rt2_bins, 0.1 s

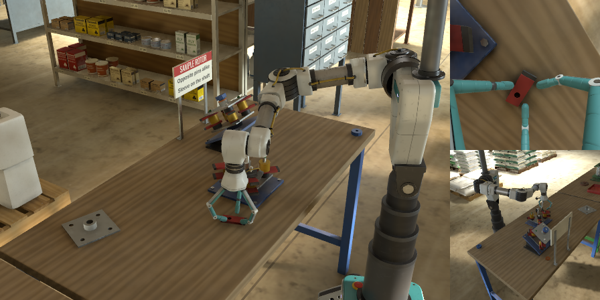R 534 161 -2, 0 0 -100, 7 100 0, 50, tips 0 -31 172, 28 16 171, -27 16 171. Base. Camera 317 1476 988, 16 -86 -48, -98 -18 -1

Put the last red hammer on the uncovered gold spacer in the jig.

0 128 128 124 128 128 128 181 128 128 128 128 128 128 128 128 128 128 128 128
